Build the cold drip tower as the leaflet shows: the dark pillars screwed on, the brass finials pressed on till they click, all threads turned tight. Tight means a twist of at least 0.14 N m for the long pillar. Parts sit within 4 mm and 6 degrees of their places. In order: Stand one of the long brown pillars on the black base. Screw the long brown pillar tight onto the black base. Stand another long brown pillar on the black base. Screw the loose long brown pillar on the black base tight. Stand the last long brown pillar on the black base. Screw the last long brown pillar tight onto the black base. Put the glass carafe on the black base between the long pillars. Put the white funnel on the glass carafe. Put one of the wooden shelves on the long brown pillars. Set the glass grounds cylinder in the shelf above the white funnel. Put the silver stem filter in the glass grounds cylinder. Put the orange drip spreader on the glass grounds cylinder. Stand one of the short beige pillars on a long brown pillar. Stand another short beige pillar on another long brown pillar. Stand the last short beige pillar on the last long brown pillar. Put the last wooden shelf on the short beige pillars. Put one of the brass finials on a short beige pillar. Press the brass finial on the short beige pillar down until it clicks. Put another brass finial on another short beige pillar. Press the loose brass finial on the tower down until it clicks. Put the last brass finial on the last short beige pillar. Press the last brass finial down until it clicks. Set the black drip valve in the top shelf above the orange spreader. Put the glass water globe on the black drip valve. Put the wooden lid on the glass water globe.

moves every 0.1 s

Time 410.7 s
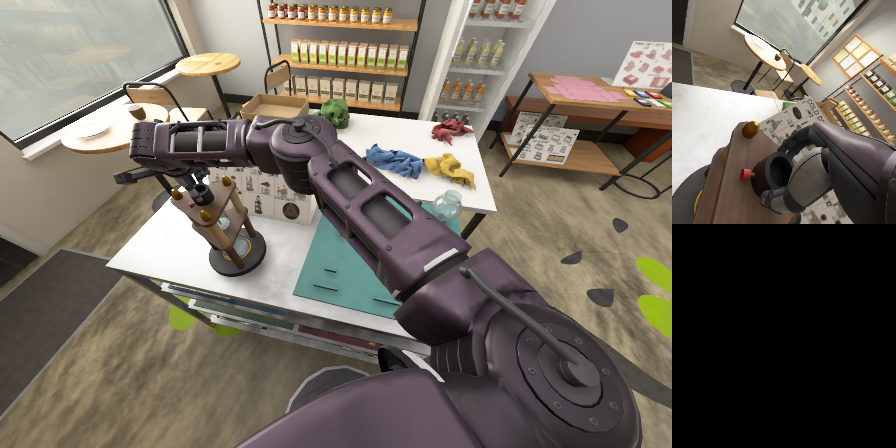C552 R411594348501600501459500591047t513509605i520568605m506569606r491536547l482535543e488545313 E472552

R500498498t500490500i500511500r500500503l500499503
R500494499t500494500i500507500r500499503
R501489499m500502500r500498505l501498504
R506484501500501500500r500498504l500500503
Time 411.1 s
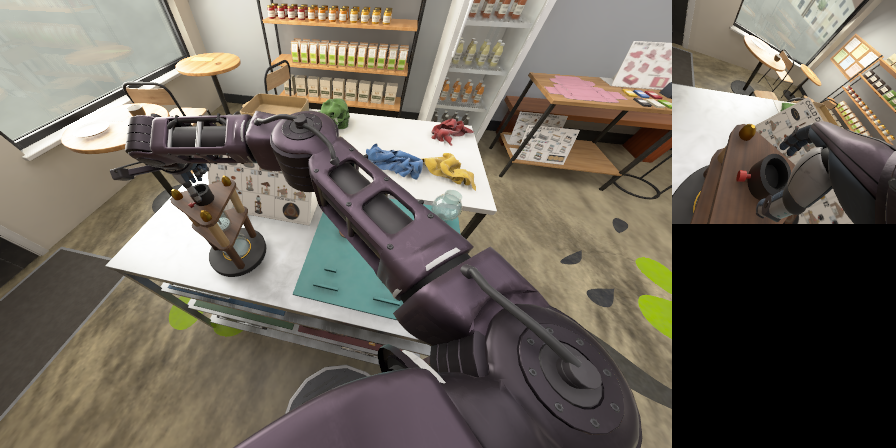C552 R411591348501600501459500591063t513501605i520577606m506578606r491534552l482533547e488544313 E472552

R514481504500503500500t500495500i499505500m500505500r500500503
R527486510500505500500r500500502l500500501
R538494515500506500500r500500502l501499502e532484515
R546502518500507500500e539483515
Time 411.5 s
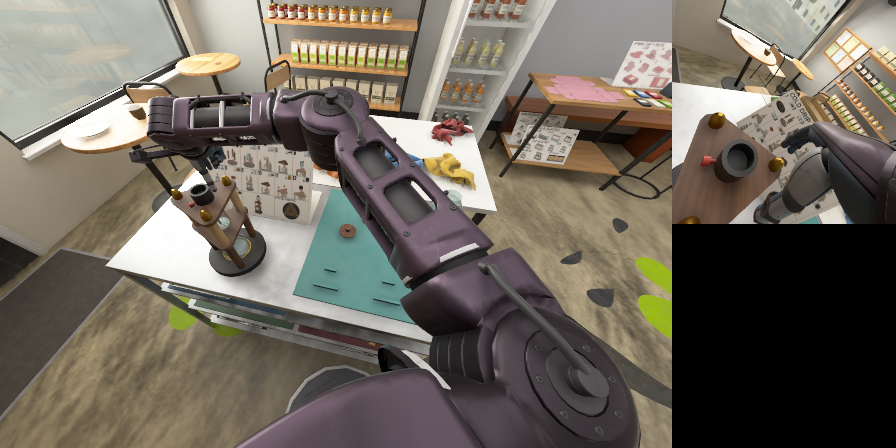C552 R424586353500600501466499594073t513496605i520582606m506582606r492534555l482533549e497538318 E472552

R549506518500508500500e539488514
R550508518499508499500e538493512
R549510518499508499500e538499510
R549511517500508500500e540501508
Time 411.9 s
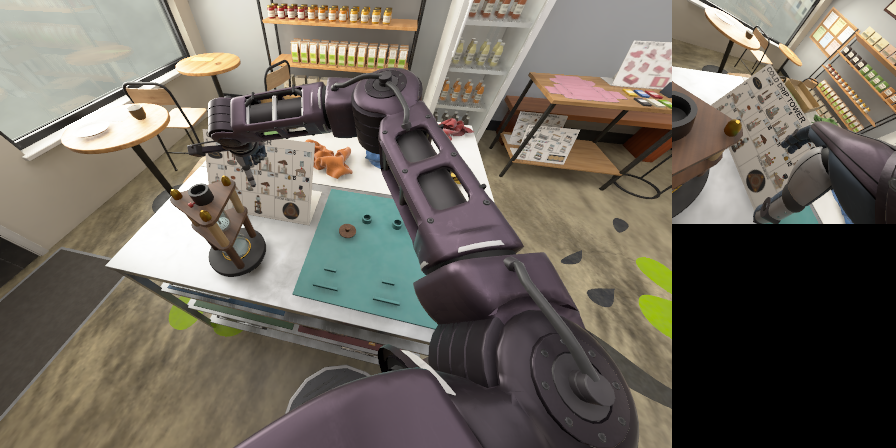C552 R446591362501600500477500597073t513496605i520582606m506582606r492534555l482533550e515535324 E472552

R549512517500507500500e540502506
R549511516500507500500
R549511515500508499500
R550512514500508499500
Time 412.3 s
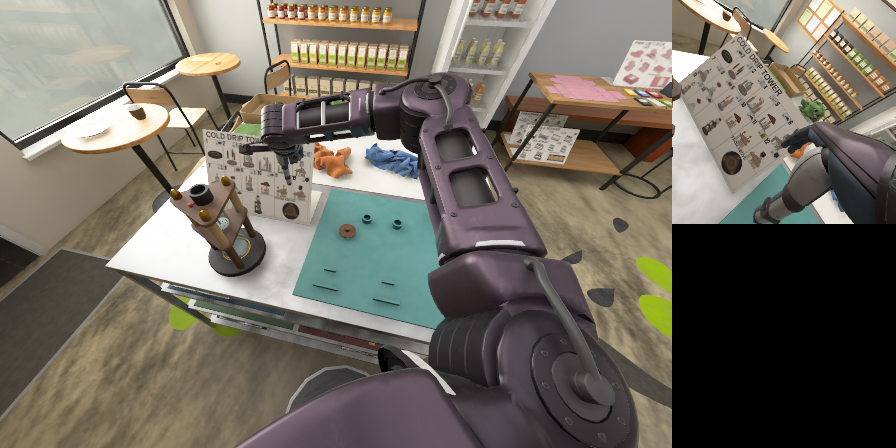C552 R467596370501600500489500599073t513496605i520582606m506582606r492534555l482533550e532537326 E472552

R550512514500508500500
R550511513500508500500e536505496
R550511512500508500500e534502494
R550510511500508500500e534507493
